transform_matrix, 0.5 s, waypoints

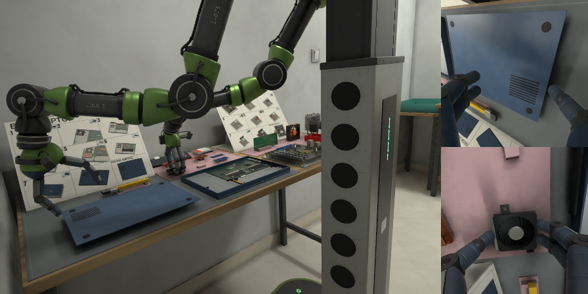R 503 156 25, 0 0 -100, -97 23 0, 56, tips 0 -37 145, 12 37 147, -12 37 147. L 366 556 98, -9 -47 -88, 15 87 -48, 96, tips 0 57 145, 12 -56 146, -12 -55 146. Base. Camera -351 770 343, 68 -69 -24, -73 -68 -9
right matrix: -0.229 -0.973 0.001 0.503 -0.973 0.229 -0.001 0.156 0.001 -0.002 -1.000 0.025; gripper: 0.056; thumb: 0.000 -0.037 0.145; index: 0.012 0.037 0.147; middle: -0.012 0.037 0.147
left matrix: -0.985 0.150 -0.088 0.366 0.173 0.867 -0.468 0.556 0.006 -0.476 -0.879 0.098; gripper: 0.096; thumb: 0.000 0.057 0.145; index: 0.012 -0.056 0.146; middle: -0.012 -0.055 0.146
base: 0.000 0.000 0.000

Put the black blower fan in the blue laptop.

right matrix: -0.213 -0.977 0.003 0.447 -0.977 0.213 0.000 0.159 -0.001 -0.003 -1.000 0.060; gripper: 0.042; thumb: 0.000 -0.020 0.142; index: 0.012 0.022 0.145; middle: -0.012 0.023 0.145
left matrix: -0.985 0.150 -0.087 0.366 0.173 0.866 -0.468 0.556 0.005 -0.476 -0.879 0.098; thumb: 0.000 0.058 0.145; middle: -0.012 -0.056 0.146
